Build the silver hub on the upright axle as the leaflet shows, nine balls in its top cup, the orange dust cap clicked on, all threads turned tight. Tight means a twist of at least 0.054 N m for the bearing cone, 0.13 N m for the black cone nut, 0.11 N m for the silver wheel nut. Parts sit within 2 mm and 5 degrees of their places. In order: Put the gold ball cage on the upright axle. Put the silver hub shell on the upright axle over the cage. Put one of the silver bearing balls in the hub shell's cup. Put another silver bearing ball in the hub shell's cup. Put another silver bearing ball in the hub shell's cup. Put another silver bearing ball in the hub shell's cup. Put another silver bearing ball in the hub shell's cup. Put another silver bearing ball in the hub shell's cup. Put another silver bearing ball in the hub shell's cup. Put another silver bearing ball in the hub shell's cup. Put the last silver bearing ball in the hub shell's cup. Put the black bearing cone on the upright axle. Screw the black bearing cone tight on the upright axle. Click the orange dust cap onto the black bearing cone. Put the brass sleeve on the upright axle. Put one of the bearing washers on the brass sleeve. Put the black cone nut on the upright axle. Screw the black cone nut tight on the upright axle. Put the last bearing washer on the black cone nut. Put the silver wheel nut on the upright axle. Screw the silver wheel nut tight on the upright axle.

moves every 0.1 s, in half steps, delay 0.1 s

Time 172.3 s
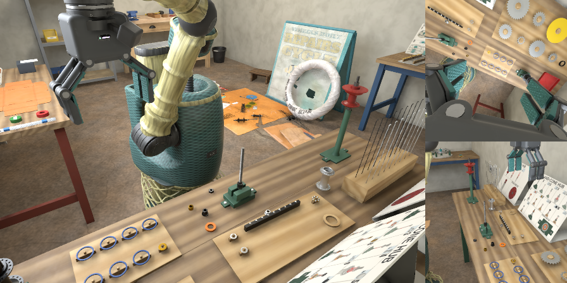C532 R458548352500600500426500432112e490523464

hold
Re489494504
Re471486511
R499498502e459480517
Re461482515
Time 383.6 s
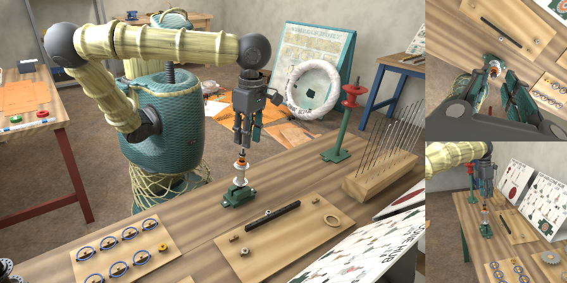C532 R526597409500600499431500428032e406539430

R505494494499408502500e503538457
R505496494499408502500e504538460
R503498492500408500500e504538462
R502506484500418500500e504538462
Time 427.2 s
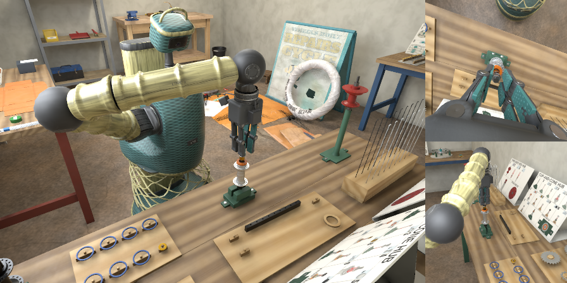C532 R524607412500600501576500565021e406571402

R500500500500486500500
R500498500500542500500e498490506
R500498500500586500500
R500498500500606500500e490468523
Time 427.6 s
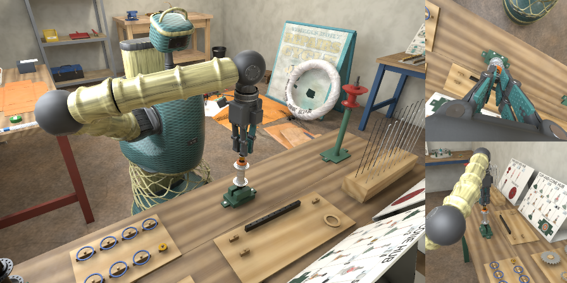C532 R524607412500600501578500562011e406573401

R499498502500610500500
R499498502501612498500e490464525
R499498502501612498500
R499498502503612500500e492460529
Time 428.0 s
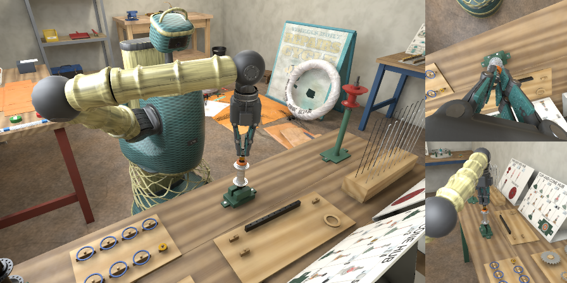C532 R523607412501600501599500485011e404566406

R499498502502610501500
R499498502502612501500e496458535
R499498502500612500500
R499498502500612500500e499458540
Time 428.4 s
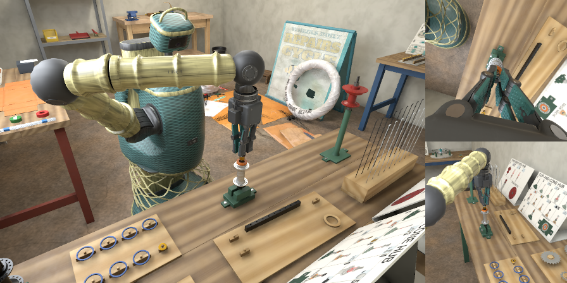C532 R523607412501600501556500417011e402557413

R499498502502612501500
R499498502502610501500
R499498502500610500500e503450551
R499498502500610500500
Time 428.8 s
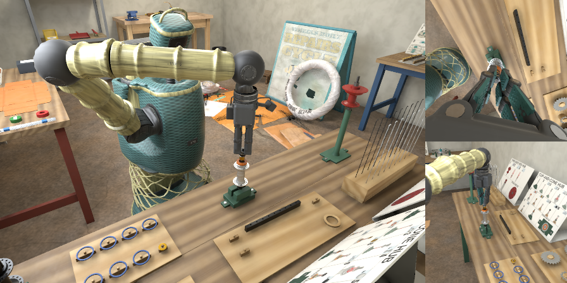C532 R523607412501600500477500403011e402547422

R500498503500612500500e510450559
R500500503500610500500
R500500503502612501500e518448568
R500500503502612501500
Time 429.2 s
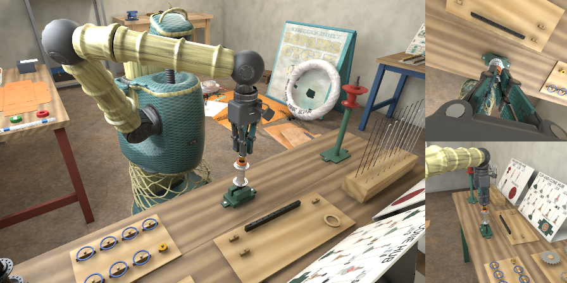C532 R523607412501600500418500442011e404537434

R500500503500612500500e528450575
R500500503500610500500
R500500503500610500500e537456582
R502500504502610501500
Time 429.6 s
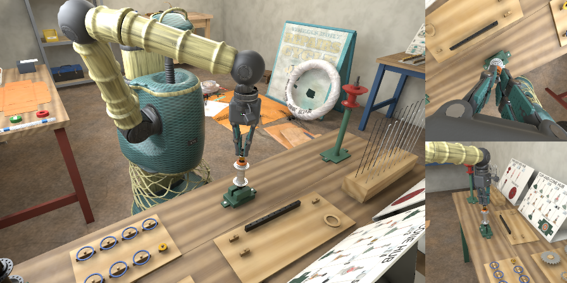C532 R523607412500600500405500532011e410526450

R502500504502604501500e548464585
R502500504500578500500
R502500504500550500500
R502500504500536500500
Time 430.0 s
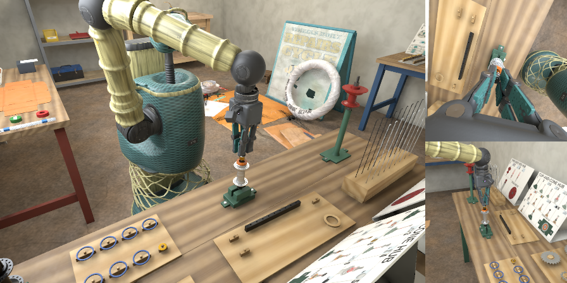C532 R523607412500600500445500583011e419519466

R502500504500530500500e516492522
R502500504500518500500
hold
hold
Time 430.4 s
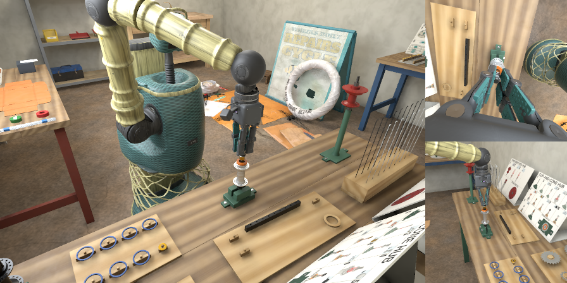C532 R523607412500600499460500592012e422517471

R502500501
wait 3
R502500501500500500513
hold
hold
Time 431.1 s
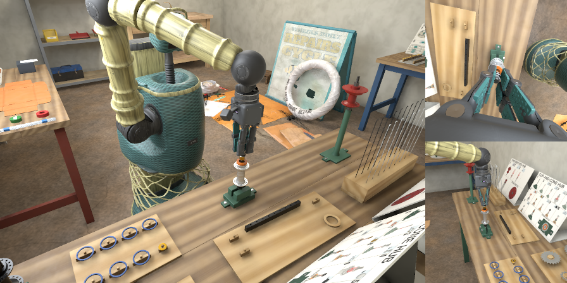C532 R523607412500600500460500592012e422517471

hold
R499498502
R499484502
R499466504
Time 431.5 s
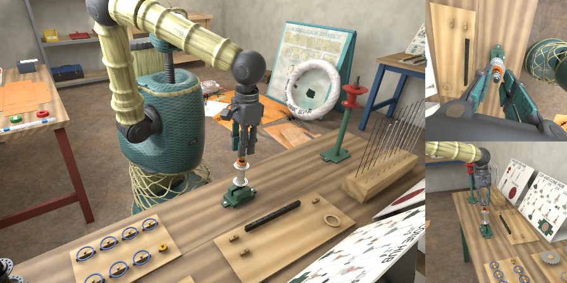C532 R523606412500600500460500592025e422517471

R490444513e481494515
R480426522500500500535e449500493
R472420526e423514455
R469426524e417524438
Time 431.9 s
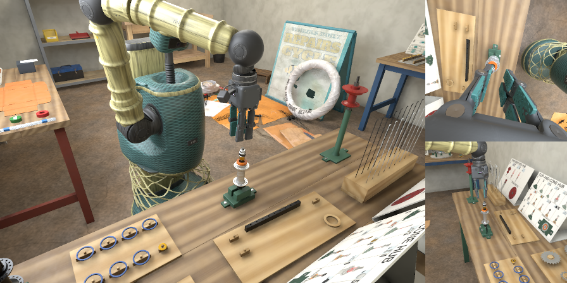C532 R521593416500600499460501592032e417517472

R475446519e440522450
R483462515e465514470
R494482508e485508483
R498494503e496504492
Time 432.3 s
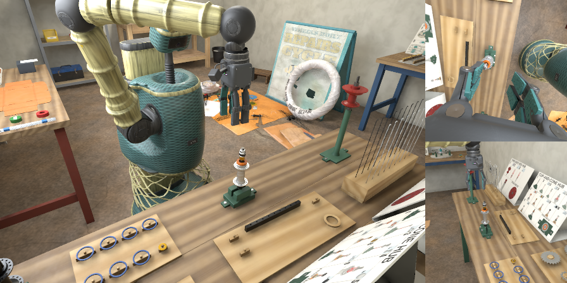C532 R516583419500600499460501592060e403520463

Re501502496
hold
hold
hold
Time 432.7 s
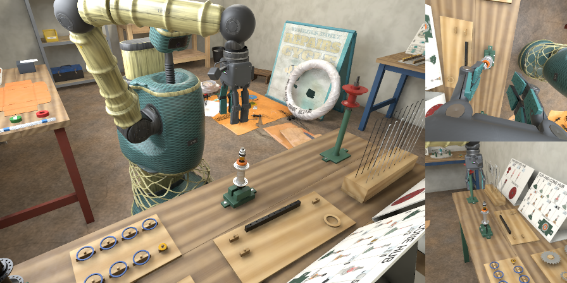C532 R516583419500600500460500592060e403521462

hold
hold
hold
hold
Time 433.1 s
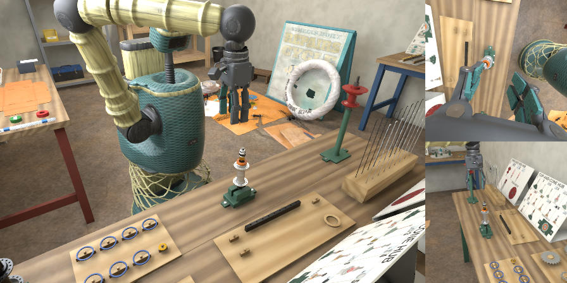C532 R516583419500600500460500592060e403521462

done
